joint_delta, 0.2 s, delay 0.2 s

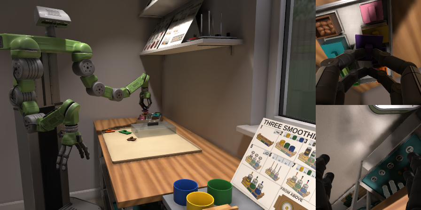R joints 6 -27 53 90 114 155 18, 399 -228 38, 0 0 -100, 0 100 0, 126, tips 18 -74 147, 18 74 147, -18 74 147, -18 -74 147. L joints 72 29 30 57 121 139 60, 230 748 129, -6 16 -98, -99 -14 3, 6, tips 18 11 145, 18 -11 145, -18 -6 143, -18 5 143. Torso joints 649. Base. Camera 1258 -1013 480, -45 88 -16, 89 46 -1

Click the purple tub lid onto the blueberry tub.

R501501500499500500500500t500500500i500500500m500500500r500500500 L540606404444538427643494t500486493i499522489m500516491r500484491 B500500500
